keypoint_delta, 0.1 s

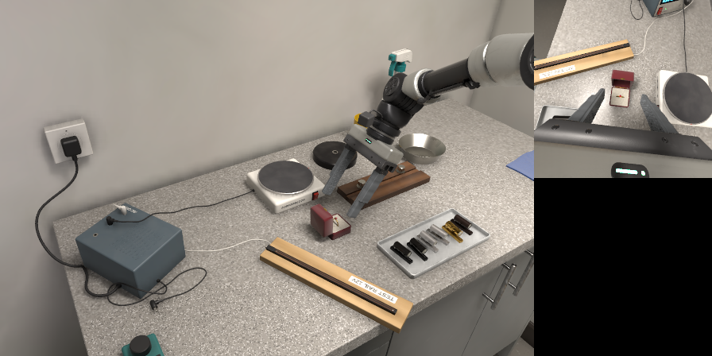R 172 630 780, -45 86 -25, -48 0 87, 84. Camera 713, 0 59 81, 100 -1 0

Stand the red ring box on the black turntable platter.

R511513503504500499502501497
